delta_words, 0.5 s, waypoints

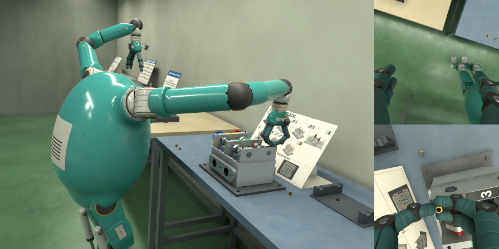R 380 367 1224, 0 100 0, -97 0 -24, 0, tips 0 -9 129, 12 5 130, -12 5 130. L -288 145 1840, 0 100 0, 61 0 -79, 126, tips 0 75 145, 12 -74 147, -12 -74 147. Base. Camera 1400, 2 24 97, 100 -7 0

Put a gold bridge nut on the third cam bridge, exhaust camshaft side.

R left 1 near 4 cw 61t500504498i500497499m500496499 L right 0 B500500500
